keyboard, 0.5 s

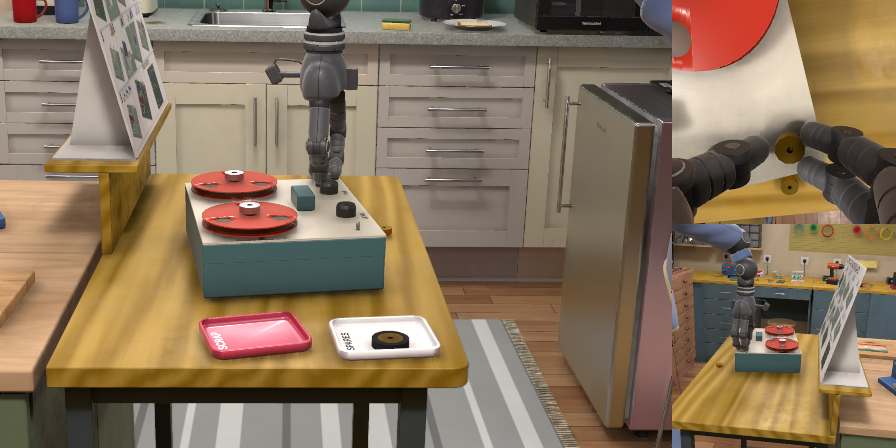R -11 408 1635, 1 100 0, 13 0 99, 23, tips 0 -23 176, 15 22 178, -15 22 178. Base. Camera 512, 1 29 96, 100 -2 0

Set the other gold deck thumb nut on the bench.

> a2 w2 e50
